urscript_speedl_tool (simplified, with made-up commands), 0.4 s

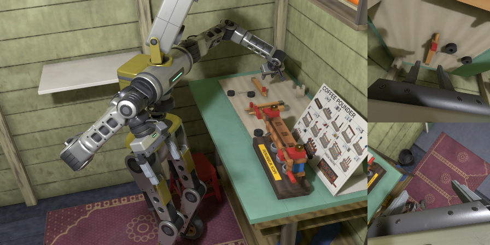R -106 740 858, 37 91 -20, -48 0 -88, 110. L 380 1025 1885, -10 80 59, -98 2 -20, 42. Base. Camera 1162, -4 57 82, 100 7 0

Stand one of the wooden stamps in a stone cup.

right: speedl(in_tool([0.000, 0.000, 0.000, 0.00, 0.00, 0.00]), a=5)
right: rq_move(0)
left: speedl(in_tool([0.014, 0.019, 0.110, -0.04, -0.01, 0.03]), a=5)
left: rq_move(159)
set_base([0.000, 0.000, 0.000])
